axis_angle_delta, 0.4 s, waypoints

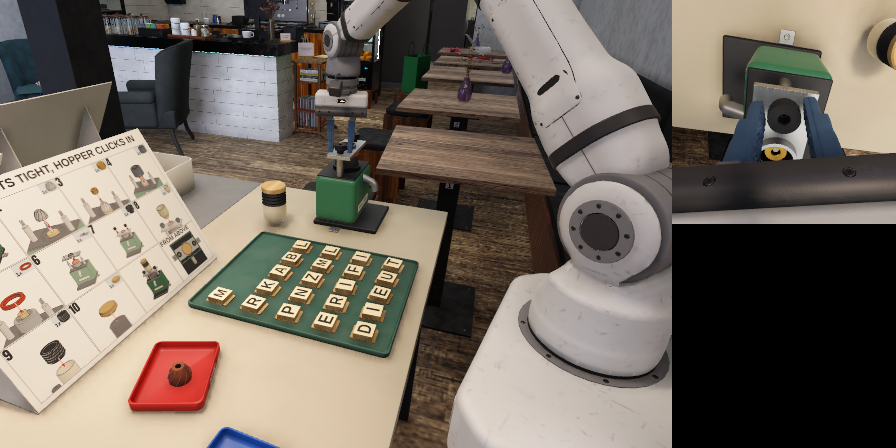R 610 -293 200, 0 0 -100, 88 47 0, 32. Base. Camera 107 525 500, 47 -75 -46, -84 -54 2

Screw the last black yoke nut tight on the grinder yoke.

position: 0.0 0.0 0.0; rotation: 0.00 0.00 1.00 20.3; gripper: 1.5
base: 0.0 0.0 0.0
